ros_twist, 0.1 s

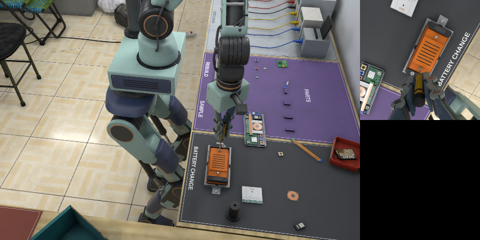R 265 -257 115, -1 0 -100, -75 -66 0, 13. Base. Camera 246 -943 856, -11 69 -72, 99 15 0

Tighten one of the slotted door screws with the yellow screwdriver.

twist: {linear: {x: 0.000, y: 0.000, z: 0.000}, angular: {x: 0.02, y: -0.07, z: 1.95}}
gripper: {position: 0.000}
cmd_vel: {linear: {x: 0.000, y: 0.000}, angular: {z: 0.00}}
